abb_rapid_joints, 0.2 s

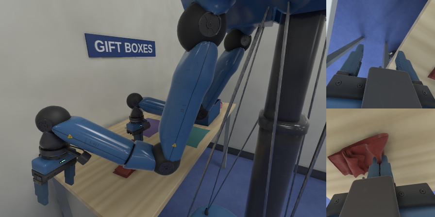R joints -46 23 88 0 -111 51, 419 132 72, 0 0 -100, -9 -100 0, 7. L joints 41 10 114 -1 -113 -25, 402 497 113, 14 14 -98, 28 -96 -10, 70. Torso joints 672. Base. Camera -75 598 471, 56 -77 -31, -82 -58 -4
T_ROB_R: MoveAbsJ [-45.8,22.9,88.1,0.0,-110.9,50.8], vmax, fine, tool0;
T_ROB_R: g_MoveTo 6.6;
T_ROB_L: MoveAbsJ [40.6,10.1,113.8,-1.1,-112.8,-25.4], vmax, fine, tool0;
T_ROB_L: g_MoveTo 70.4;
Set_torso [672.1];
Set_base [0.0,0.0,0.0];

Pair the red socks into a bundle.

T_ROB_R: MoveAbsJ [-46.8,24.7,87.0,0.0,-111.6,49.3], vmax, fine, tool0;
T_ROB_R: g_MoveTo 5.2;
Set_base [0.0,-0.1,0.0];
